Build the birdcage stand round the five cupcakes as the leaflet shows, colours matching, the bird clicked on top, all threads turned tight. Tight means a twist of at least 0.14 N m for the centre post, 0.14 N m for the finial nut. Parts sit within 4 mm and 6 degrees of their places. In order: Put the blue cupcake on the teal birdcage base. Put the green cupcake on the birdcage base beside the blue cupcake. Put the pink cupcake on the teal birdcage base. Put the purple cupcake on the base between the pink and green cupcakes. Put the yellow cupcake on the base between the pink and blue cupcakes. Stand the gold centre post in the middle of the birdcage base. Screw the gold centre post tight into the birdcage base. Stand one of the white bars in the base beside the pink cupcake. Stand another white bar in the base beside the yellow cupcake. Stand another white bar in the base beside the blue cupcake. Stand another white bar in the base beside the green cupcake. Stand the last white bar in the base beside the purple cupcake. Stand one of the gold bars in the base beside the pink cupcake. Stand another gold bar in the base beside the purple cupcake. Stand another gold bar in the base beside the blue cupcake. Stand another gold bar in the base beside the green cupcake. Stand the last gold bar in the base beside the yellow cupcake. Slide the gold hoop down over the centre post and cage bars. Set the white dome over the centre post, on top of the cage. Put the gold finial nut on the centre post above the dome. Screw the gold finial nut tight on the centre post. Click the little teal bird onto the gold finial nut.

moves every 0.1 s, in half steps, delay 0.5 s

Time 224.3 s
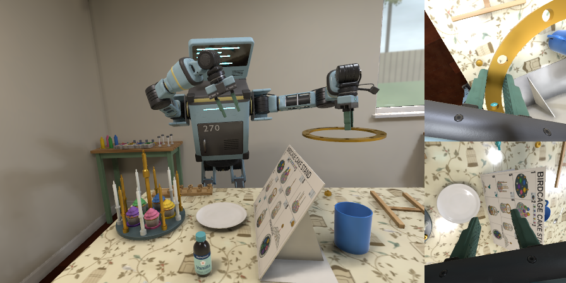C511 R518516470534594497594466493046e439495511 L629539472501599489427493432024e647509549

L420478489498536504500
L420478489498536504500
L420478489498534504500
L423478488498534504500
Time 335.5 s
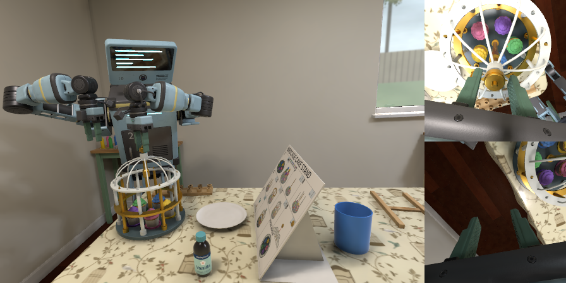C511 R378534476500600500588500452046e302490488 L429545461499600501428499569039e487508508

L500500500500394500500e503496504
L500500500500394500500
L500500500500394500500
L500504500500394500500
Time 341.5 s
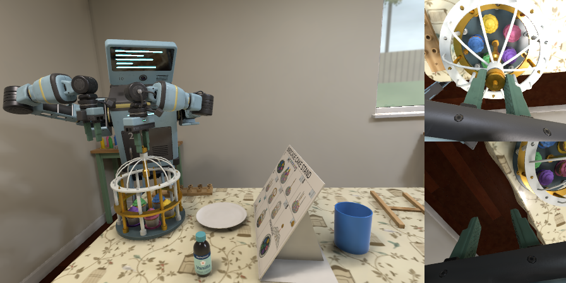C511 R378534476500600500588500452046e302490488 L430545461499600501445500416027e488507509

L498500499502606501500e500498500
L499500502500606500500
L500500500499598502500
L498500499500562500500
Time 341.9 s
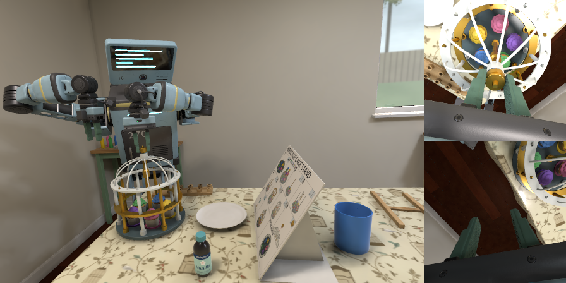C511 R378534476500600500588500452046e302489488 L430545461499600500401499489027e488508509

L498500499500524500500
hold
hold
L500500500500498500512
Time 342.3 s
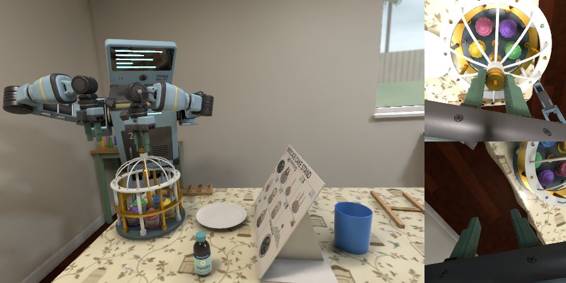C511 R378534476500600500588500452046e302490488 L430545461499600500416499554027e488508509

hold
hold
L500500500
L500500500500494500500
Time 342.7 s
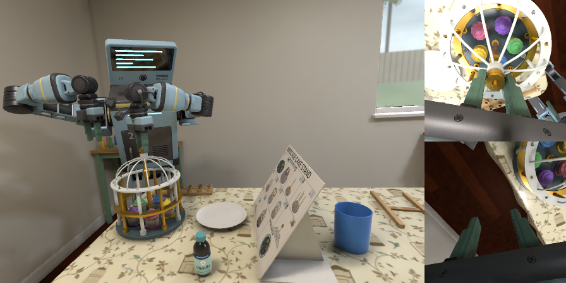C511 R378534476500600500588500452046e302490488 L430545461499600501428499569027e487508509

L500500500500458500500
L500500500500418500500e500496500
L500500500500398500500
L500500500500394500500
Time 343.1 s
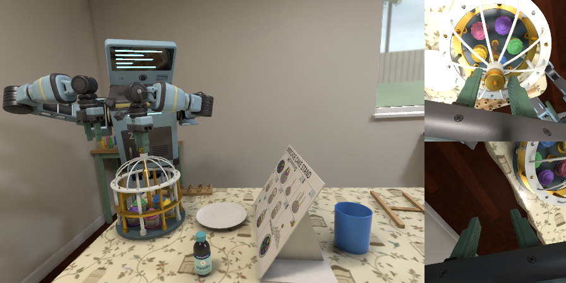C511 R378534476500600500588500452046e302490488 L429545461499600501427499569039e487508509

L500500500500394500500e500496500
L500500500500394500500
L500500500500392500500
L500500500500394500500e500496500
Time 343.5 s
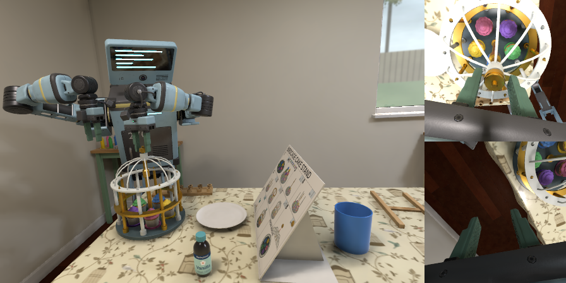C511 R378534476500600500588500452046e302490488 L429545461499600501406499535039e487508509

L500500500500394500500
L500498500500394500500
L500500500500394500500
L500500500500394500500e500494500
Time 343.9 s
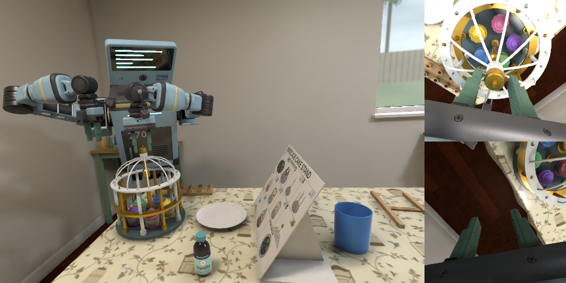C511 R378534476500600500588500452046e302490488 L429545461499600501409499458039e488507509

L500500500500394500500
L500500500500394500500
L500500500502394501500e498496499
L500500500502394501500
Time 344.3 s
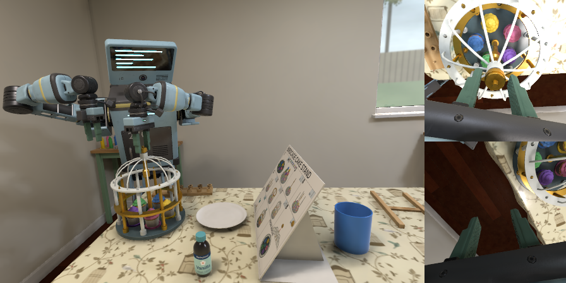C511 R378534476500600500588500452046e302490488 L429545461499600500466500406039e488507509

L502500501501394498500
L502500501501394498500e498498499
L500500500500396500500
L500500500500394500500e500494500
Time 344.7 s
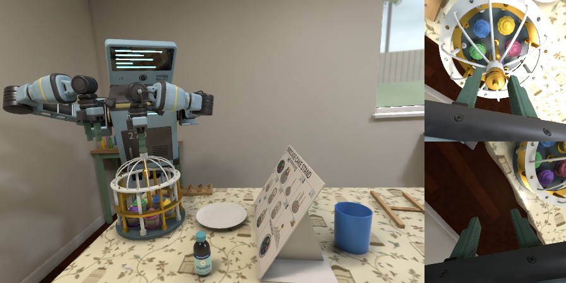C511 R378534476500600500588500452046e302490488 L429545461499600501551501414039e488507509

L500500500500394500500
L500500500500394500500
L500500500500394500500e500496500
L500500500500394500500
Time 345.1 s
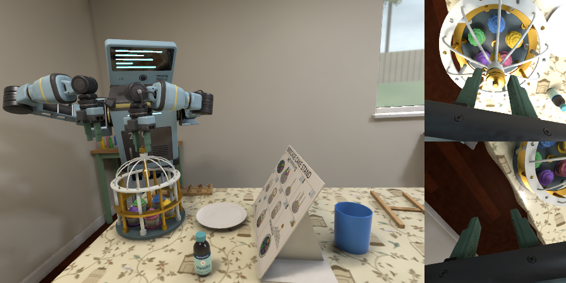C511 R378534476500600500588500452046e302490488 L430545461499600501594501466039e488506509

L500500500500394500500e503488504
L500500500500394500500
L501498498500394500500
L500502500500400500500
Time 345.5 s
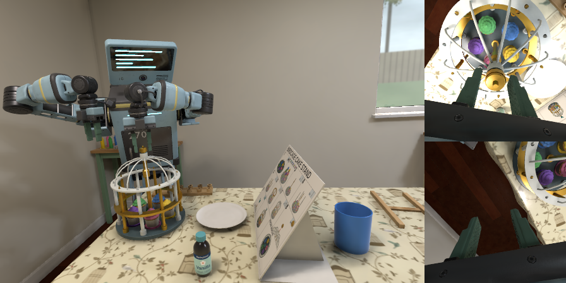C511 R378534476500600500588500452046e302490488 L429545461499600501591500542039e488506509

L500500500500436500500
hold
hold
L500500500500500500495
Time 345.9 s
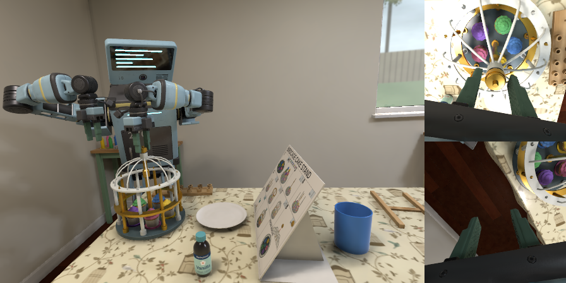C511 R378534476500600500588500452046e302490488 L429545461499600501525499597039e488504509

hold
L500500500500500500495
hold
L500500500500500500495
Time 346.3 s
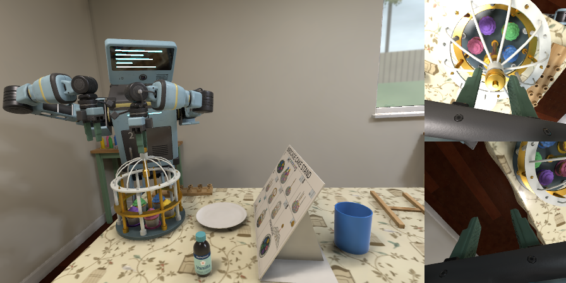C511 R378534476500600500588500452046e302490488 L429545461499600501497499600039e488504509

hold
L500500500500508500495
L500500500500544500500
L500500500500582500500e500498500
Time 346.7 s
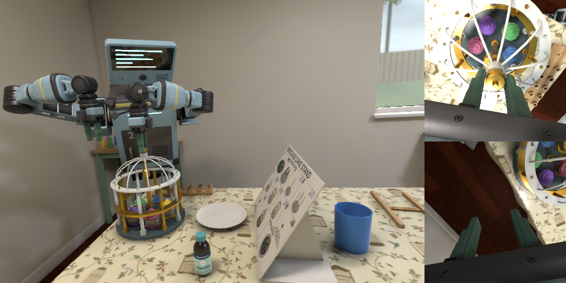C511 R378534476500600500588500452046e302490488 L429545461499600501497499600029e488504509

L500500500500602500500
L500500500500606500500
L500500500500606500500
L500500500500604500500e498502499
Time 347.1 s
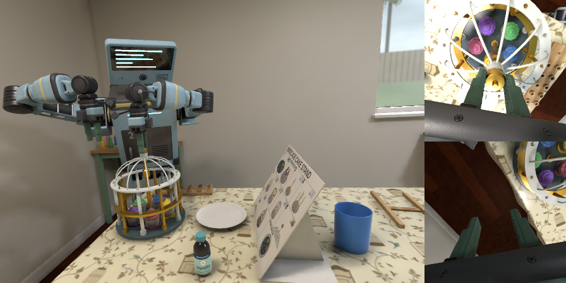C511 R378534476500600500588500452046e302490488 L429545461499600501503499600027e488504509

L498500499499606502500
L498500499499606502500
L498500499500606500500e498502499
L500500500499606502500
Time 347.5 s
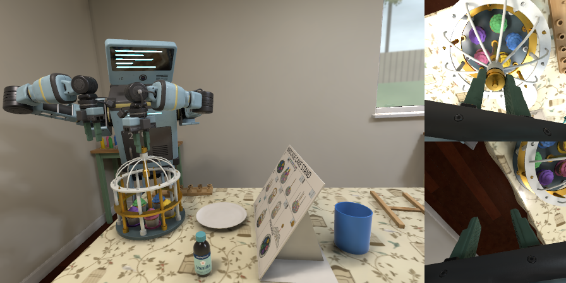C511 R378534476500600500588500452046e302490488 L430545461499600501576500565027e488505509

L500500500499604502500
L498500499500604500500e501500503
L498500499500606500500
L498500499499606502500
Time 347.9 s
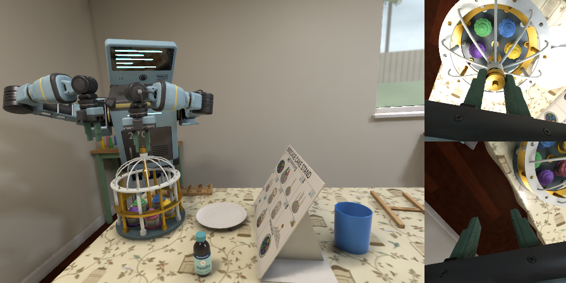C511 R378534476500600500588500452046e302490488 L430545461499600501600501502027e488506509

L498500499500606500500
L498500499500606500500e500500500
L500500500500606500500
L497500501500606500500
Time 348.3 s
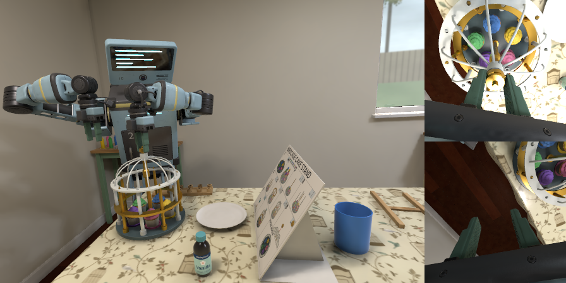C511 R378534476501600500588500452046e302490488 L430545461499600501573501431027e488506509

L498500499502606501500
L498500499502606501500e498498499
L497500501500606500500
L499500502500604500500
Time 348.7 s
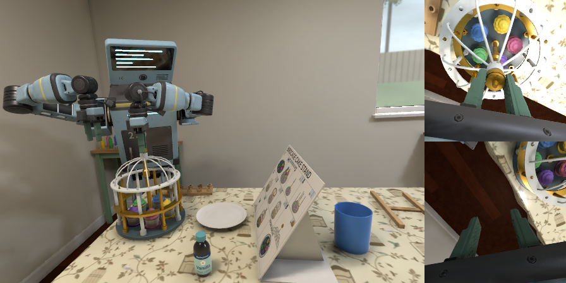C511 R378534476500600500588500452046e302490488 L430545461499600501503501400027e488507509

L500500500500604500500
L498500499500606500500e501498503
L497500501500608500500
L499500502500602500500
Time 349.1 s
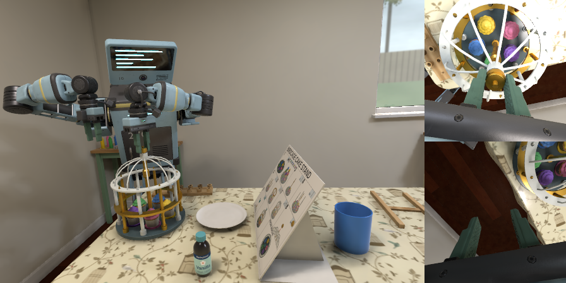C511 R378534476500600500588500452046e302490488 L430545461499600501432500427027e488507509

L500500500502564501495
L498500499502526501500
L498500499499506502495
hold
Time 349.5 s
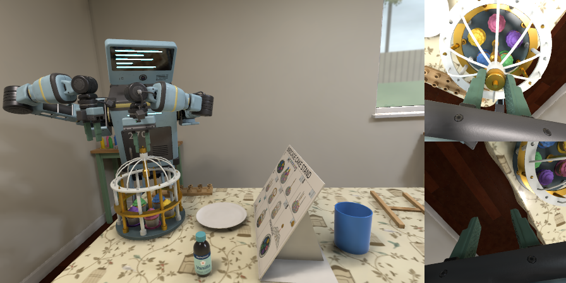C511 R378534476501600500588500452046e302490488 L430545461499600501400499495029e488508509

L500500500500500500505
hold
hold
L498500499500522500500
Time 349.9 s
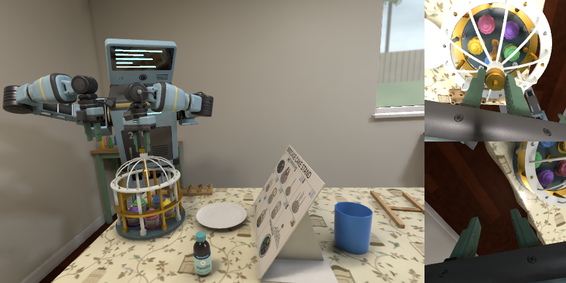C511 R378534476500600500588500452046e302490488 L430545461499600501406499533029e487508509

L498500499500540500500
L499500502500530500500
L499500502500512500505
L500500500500502500505
hold
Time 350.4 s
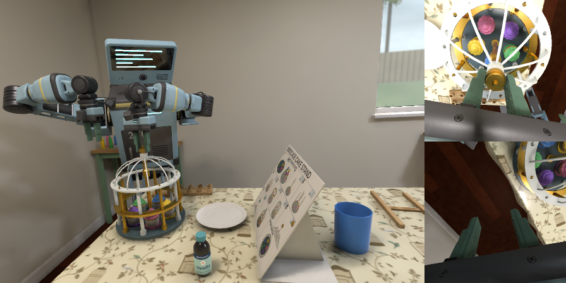C511 R378534476500600500588500452046e302490488 L430545461499600501406499533028e488508509

hold
hold
L499500502500522500500
L499500502500540500500
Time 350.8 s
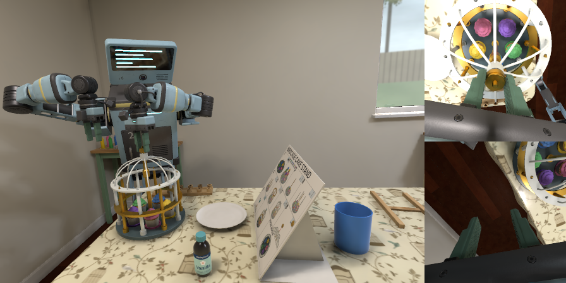C511 R378534476500600500588500452046e302490488 L430545461499600501414499551027e487508509

L500500500500532500500
hold
L498500499500506500500
hold
hold
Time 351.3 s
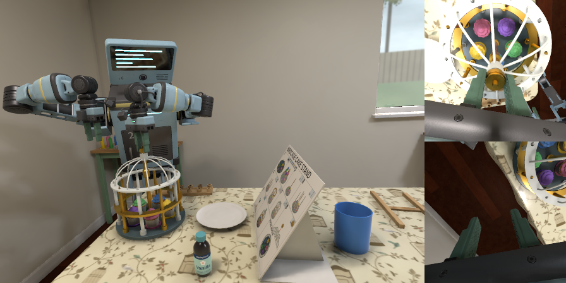C511 R378534476500600500588500452046e302490488 L430545461499600501419499559028e487508509

L499500502499502502514
hold
L500500500
hold
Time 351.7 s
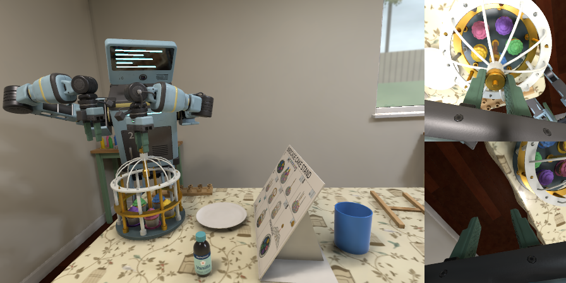C511 R378534476500600500588500452046e302490488 L430545461499600501425499566028e487509509

hold
hold
L501476498501498498500e496472503
L504450500503496499508e494446504
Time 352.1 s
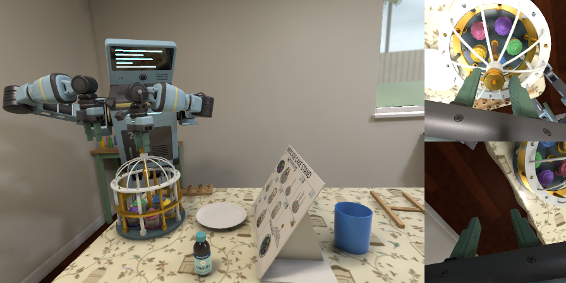C511 R378534476500600500588500452046e302490488 L429545461499600500426499567042e488509509

L520440505501488498500e512444513
L538454513500476500500
L560480519500458500500
L575510525500442500500
L583528526500434500500
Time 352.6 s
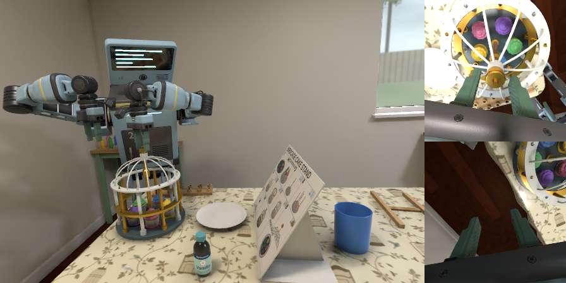C511 R378534476500600500588500452046e302490488 L430542461499600501425499566042e487507509

L587534528500434500500e581520539
L588536529500434500500e578516544
L590534530500434500500e576516550
L588534529500434500500
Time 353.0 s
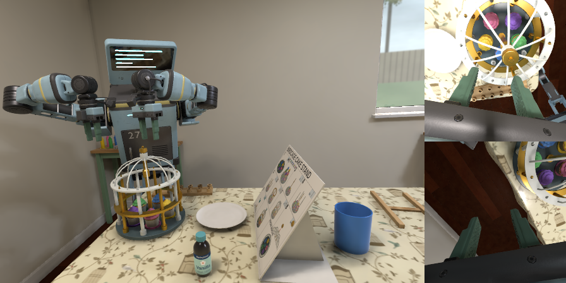C511 R378534476501600500588500452046e302490488 L439535464500600501412499547050e493499512

L588534529500434500500
L588536529501434498500
L590536530501434498500
L588534531500436500500e553514563
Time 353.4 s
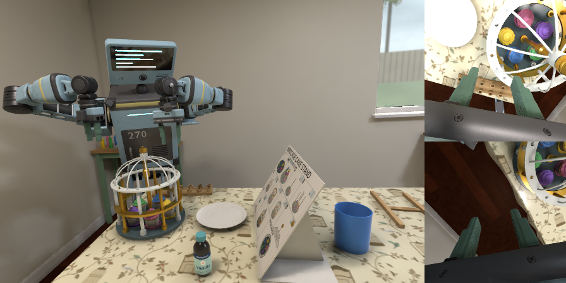C511 R378534476501600500588500452046e302490488 L460543471499600500400499493050e515504523

L589534532500434500500e550512566
L588534529500434500500e544514565
L588534529501434498500e539516565
L588534529501434498500e534514562
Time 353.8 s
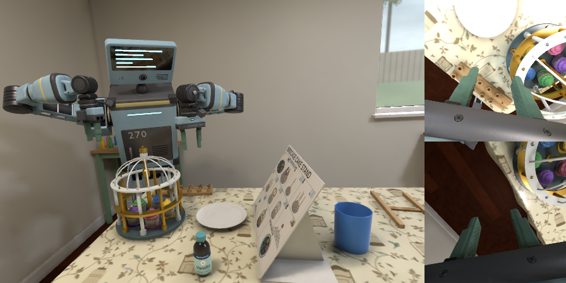C511 R378534476501600500588500452046e302490488 L477549477500600500412500452050e525508532

L588534529500436500500e528514559
L590534530500434500500e526512560
L588534529500436500500
L589536532501436498500
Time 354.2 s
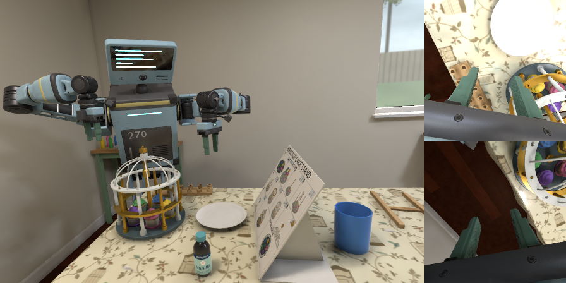C511 R378534476501600500588500452046e302490488 L499558484500600500451500413050e538512549

L588534531501434498500
L589534532501434498500
L588534529498436499500
L588534529498436499500
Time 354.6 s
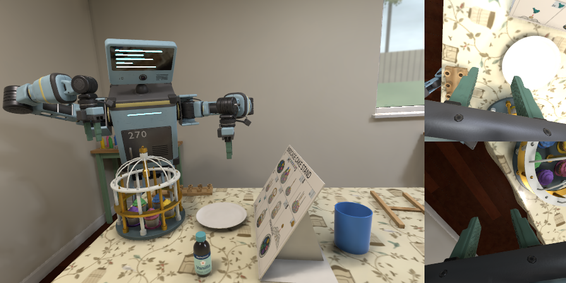C511 R378534476501600500588500452046e302490488 L518565490500600500498500400050e544515562

L588534529501434498500
L586536530501434498500e503500524
L580538527499434497500
L572538525498434499500
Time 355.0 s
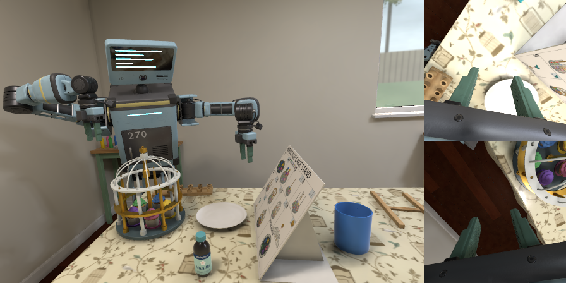C511 R378534476501600500588500452046e302490488 L534572496500600501540501408050e546517570

L561546522500438500500
L554558518501458498500
L546570516501480498500
L532568512
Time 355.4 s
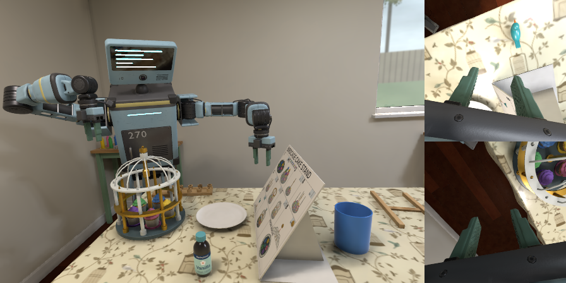C511 R378534476501600500588500452046e302490488 L553579502500600501579500438050e547519577

L515554505498498499500
L504530502
hold
hold
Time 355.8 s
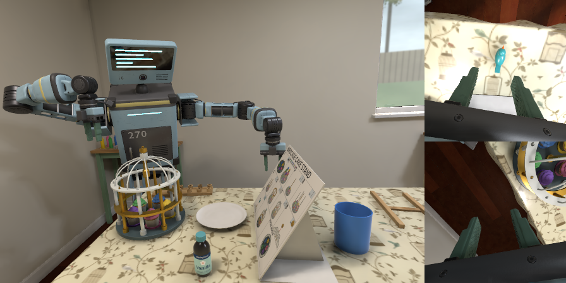C511 R378534476500600500588500452046e302490488 L567593506500600501596500473050e547522578

hold
L496516496500502500500
L491534491
L490548493500502500500
